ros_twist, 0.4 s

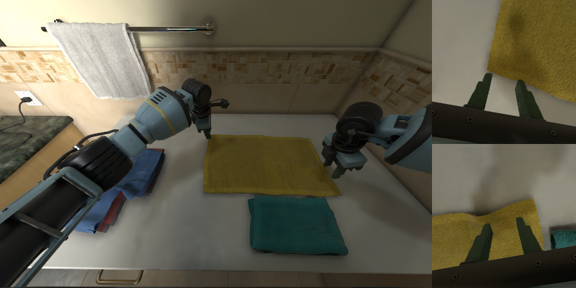R 494 -393 847, 0 -25 -97, -100 0 0, 40. L 683 32 849, 22 -14 -97, -97 0 -22, 39. Base. Head 0 46. Camera 213 0 1257, 70 0 -72, 0 -100 0

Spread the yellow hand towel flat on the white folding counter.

right_twist: {linear: {x: 0.067, y: -0.004, z: 0.015}, angular: {x: 0.11, y: -0.01, z: 0.00}}
right_gripper: {position: 0.040}
left_twist: {linear: {x: -0.103, y: 0.012, z: 0.011}, angular: {x: 0.00, y: 0.25, z: 0.00}}
left_gripper: {position: 0.039}
cmd_vel: {linear: {x: 0.000, y: 0.000}, angular: {z: 0.000}}
head: {pan: 0.00, tilt: 0.00}
